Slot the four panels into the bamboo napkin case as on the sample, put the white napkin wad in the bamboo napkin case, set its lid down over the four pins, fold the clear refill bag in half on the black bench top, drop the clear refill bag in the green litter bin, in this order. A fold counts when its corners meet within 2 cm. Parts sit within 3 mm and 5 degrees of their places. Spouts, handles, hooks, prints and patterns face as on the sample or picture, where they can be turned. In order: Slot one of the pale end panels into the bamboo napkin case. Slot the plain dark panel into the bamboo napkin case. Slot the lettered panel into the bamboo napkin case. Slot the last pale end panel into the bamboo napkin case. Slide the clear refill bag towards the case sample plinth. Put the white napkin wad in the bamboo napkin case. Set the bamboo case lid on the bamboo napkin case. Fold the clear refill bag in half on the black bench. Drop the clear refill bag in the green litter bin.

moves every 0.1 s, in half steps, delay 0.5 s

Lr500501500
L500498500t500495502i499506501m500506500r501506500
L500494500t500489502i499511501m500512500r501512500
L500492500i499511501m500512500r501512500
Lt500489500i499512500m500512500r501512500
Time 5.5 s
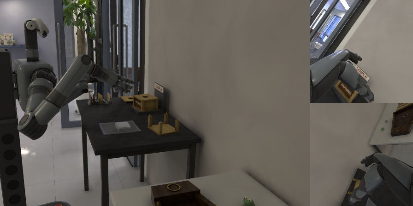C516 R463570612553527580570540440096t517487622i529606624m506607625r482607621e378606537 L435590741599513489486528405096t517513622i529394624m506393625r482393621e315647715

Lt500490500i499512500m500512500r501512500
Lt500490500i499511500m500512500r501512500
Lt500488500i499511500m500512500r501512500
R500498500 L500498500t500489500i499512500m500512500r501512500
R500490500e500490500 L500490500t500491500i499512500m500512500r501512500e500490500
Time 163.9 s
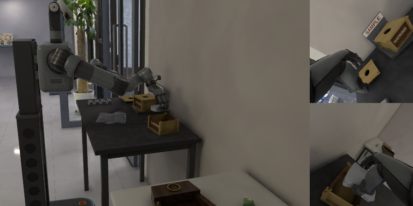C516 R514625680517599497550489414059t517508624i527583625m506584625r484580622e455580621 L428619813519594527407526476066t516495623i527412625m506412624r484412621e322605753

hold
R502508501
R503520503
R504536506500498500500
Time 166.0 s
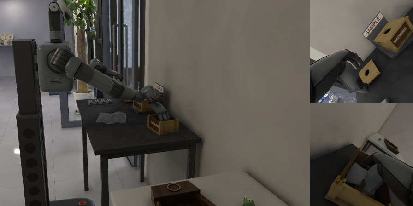C516 R517652681517598497547489413059t517508624i527583625m506584625r484580622e449588630 L428619813519594527407526476066t516495623i527412625m506412624r484412621e322605753

Rt500492500i501507500r499511499
Rr500505499
R500496500t500499500r500501500
R500488500
R501478498i500499500
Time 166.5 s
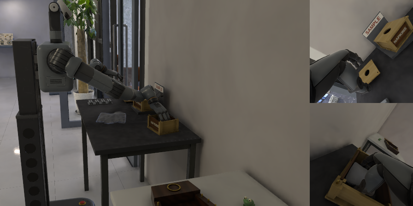C516 R517652681517598497547489413071t517503624i528591625m506591625r484589622e449588630 L428619813519594527407526476066t516495623i527412625m506412624r484412621e322605753

R499470497
R498458499
R500444500
R500436500e517476487
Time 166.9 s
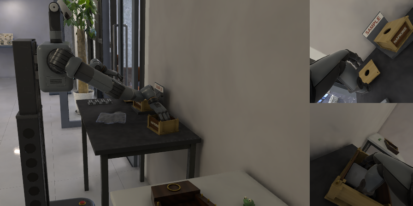C516 R517651682517598497547489413082t517498624i528596625m506596625r483596621e450587630 L428619813519594527407526476066t516495623i527412625m506412624r484412621e322605753

R500438500
R501448498
R500464500
R500478500
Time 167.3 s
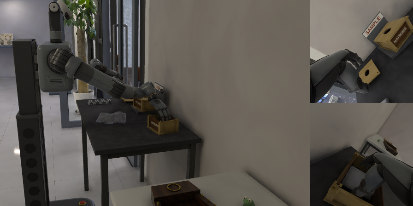C516 R516645681517598497547489413081t517498624i528595625m506596625r483596621e451586628 L428619813519594527407526476066t516495623i527412625m506412624r484412621e322605753

hold
hold
hold
R500494489498496499500t500504500i500495500m500495500r501494500 L510496508497500501500
